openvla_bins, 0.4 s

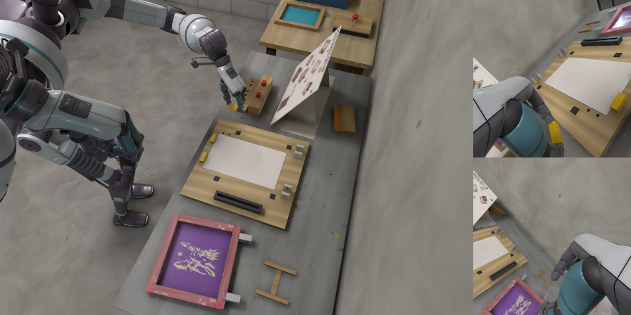R -230 -5 586, 0 57 82, 100 0 0, 26, tips 22 26 153, 22 90 155, 9 54 93. L -9 -215 1243, 4 60 80, -72 -54 44, 23, tips 22 -28 153, 22 -86 155, 9 -56 79. Base. Camera 997, 0 -57 -82

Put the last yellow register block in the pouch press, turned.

128 128 128 128 128 128 56 128 128 128 128 128 128 128 128 128 113 162 106 129 97 83 16 128 128 128 128 128 128 128 128 128 128 128 128
